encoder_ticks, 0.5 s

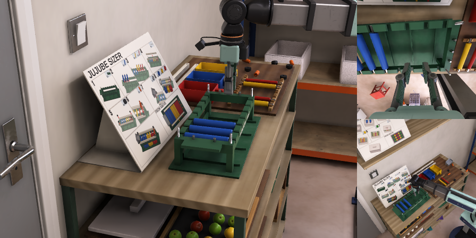R joints 70 94 87 82 0 -94 19, 268 -589 998, 0 0 -100, -100 -2 0, 29. Torso joints 690. Base. Camera 1658 -281 1526, -87 -29 -41, -32 95 -1
2842,3120,87,82,2051,977,2263,29,690,0,0,2048

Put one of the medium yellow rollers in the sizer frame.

2982,3120,61,56,2048,976,2131,29,690,0,0,2048
